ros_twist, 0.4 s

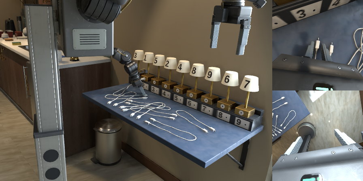R 417 -434 492, 0 0 -100, 0 -100 0, 110. L 525 445 23, 44 -11 -89, -24 -97 0, 25. Base. Camera -110 -1039 604, 34 88 -33, 94 -35 3

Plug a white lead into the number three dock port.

right_twist: {linear: {x: 0.000, y: 0.000, z: 0.000}, angular: {x: 0.00, y: 0.00, z: 0.00}}
right_gripper: {position: 0.110}
left_twist: {linear: {x: 0.005, y: -0.002, z: -0.011}, angular: {x: 0.00, y: 0.00, z: 0.00}}
left_gripper: {position: 0.025}
cmd_vel: {linear: {x: 0.000, y: 0.000}, angular: {z: 0.000}}
